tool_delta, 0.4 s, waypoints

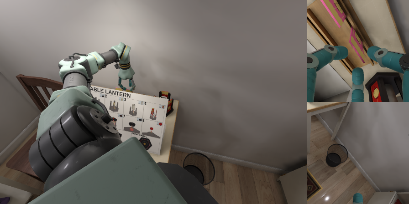R 441 298 -69, -21 52 83, 97 -2 26, 142, tips 0 -82 147, 71 41 147, -71 41 147. L -156 585 668, 0 100 -1, 23 1 97, 32, tips 0 24 146, 20 -12 147, -21 -12 146. Base. Head 52 47. Camera 715, 0 73 68, 100 0 0

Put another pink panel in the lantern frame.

R500500500500500500500 L502498522499501501483t500491500i491505500m507504500 B500500500
